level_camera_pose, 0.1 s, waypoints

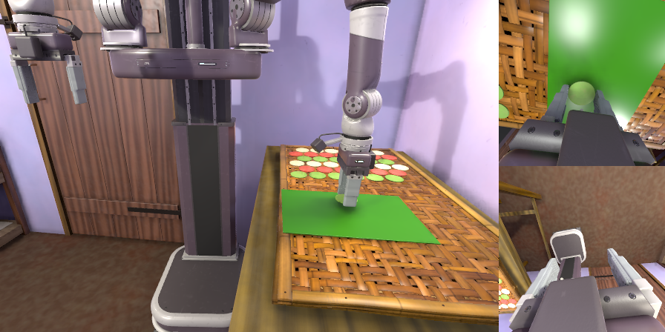R -412 76 584, 0 100 0, -100 0 2, 94. L 243 307 588, 0 100 0, -9 0 -100, 50. Base. Camera 377, 0 37 93, 100 -1 0
R397519396500600500400500502094 L561577397500600500491500400050 B500500500

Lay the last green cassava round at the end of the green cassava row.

L579573408500600499491499400050
